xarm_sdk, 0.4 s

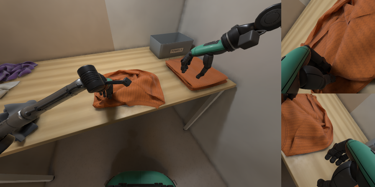R 523 -217 165, 1 0 -100, 66 75 1, 46, tips 15 16 124, 21 77 125, 4 78 125, -12 78 122, -28 80 109. L 505 158 35, 0 10 -99, -99 -11 -1, 0, tips 16 -40 126, 21 -54 126, 3 -48 126, -12 -47 121, -28 -49 109. Base. Head 0 34. Camera 187 0 402, 67 0 -74, 0 -100 0
right.set_servo_cartesian([523.2, -217.2, 165.0, 179.5, 0.3, 138.4])
right.set_gripper_position(409)
right.move_thumb(15.3, 16.2, 124.5)
right.move_index(21.0, 77.1, 125.1)
right.move_middle(4.3, 77.7, 125.4)
right.move_ring(-12.3, 78.2, 121.9)
right.move_little(-27.8, 79.6, 109.2)
left.set_servo_cartesian([505.2, 157.9, 34.5, -179.6, 5.9, -83.8])
left.set_gripper_position(0)
left.move_thumb(16.3, -39.8, 125.5)
left.move_index(20.8, -54.3, 126.4)
left.move_middle(3.3, -47.9, 125.9)
left.move_ring(-12.4, -46.5, 121.0)
left.move_little(-27.6, -49.0, 109.0)
base.move(0.0, 0.0, 0.0)
head.move(0.0, 34.5)

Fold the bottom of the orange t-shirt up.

right.set_servo_cartesian([523.1, -217.2, 165.0, 179.5, 0.3, 138.4])
right.set_gripper_position(407)
right.move_thumb(15.0, 15.6, 124.5)
right.move_index(21.0, 77.0, 125.1)
right.move_ring(-12.3, 78.3, 121.9)
right.move_little(-27.6, 79.4, 109.0)
left.set_servo_cartesian([504.2, 142.3, 71.0, -179.6, 5.9, -83.7])
left.move_thumb(21.9, -86.3, 97.1)
left.move_index(19.0, -28.0, 113.1)
left.move_middle(5.8, -35.1, 118.0)
left.move_ring(-12.4, -47.3, 121.2)
left.move_little(-27.6, -49.6, 109.0)
base.move(-0.1, 0.0, 0.0)
